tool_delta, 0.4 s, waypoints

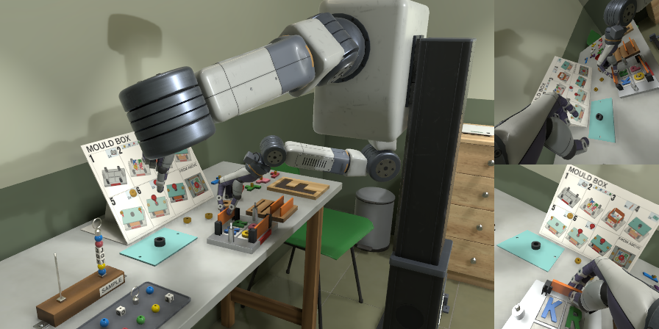R -57 506 1176, -17 96 -22, -87 -5 49, 1, tips 15 38 125, 25 54 126, 6 55 125, -10 42 58, -22 42 52. L -197 342 964, -17 98 10, 3 11 -99, 27, tips 16 -18 124, 15 -76 126, 6 -43 74, -9 -40 66, -21 -39 60. Base. Camera 574, 0 30 95, 100 -1 0

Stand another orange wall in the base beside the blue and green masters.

R495499517500500500499t500508497i499496499m500496498r500499500l500500500 L500500500t500499500i500500500m500500500r500500500l500500500 B500500500
